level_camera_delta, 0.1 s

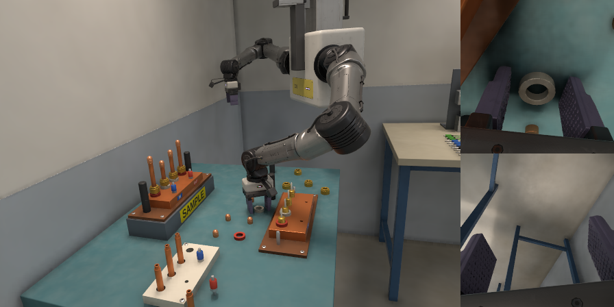R -8 240 1663, 0 100 0, -18 0 98, 94. L 58 504 974, 0 100 0, -98 0 -19, 51. Base. Camera 519, -2 30 95, 100 8 0

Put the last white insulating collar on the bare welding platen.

L500500500500500500460 B500500500
